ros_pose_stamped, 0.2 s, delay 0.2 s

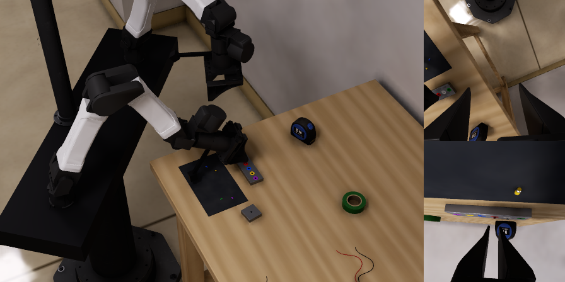R 488 -30 37, 72 46 -52, -54 84 1, 14. L 354 118 141, 4 1 -100, -32 95 -1, 75. Camera 765 -1341 1497, -19 67 -72, 97 24 -3
right_pose: {position: {x: 0.4877, y: -0.0303, z: 0.0369}, orientation: {x: -0.243, y: 0.838, z: 0.142, w: 0.468}}
right_gripper: {position: 0.0144}
left_pose: {position: {x: 0.3540, y: 0.1181, z: 0.1411}, orientation: {x: -0.162, y: 0.987, z: 0.000, w: 0.019}}
left_gripper: {position: 0.0750}

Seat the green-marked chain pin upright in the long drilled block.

right_pose: {position: {x: 0.4863, y: -0.0406, z: 0.0424}, orientation: {x: -0.258, y: 0.851, z: 0.136, w: 0.436}}
left_pose: {position: {x: 0.3540, y: 0.1180, z: 0.1410}, orientation: {x: -0.162, y: 0.987, z: 0.000, w: 0.019}}
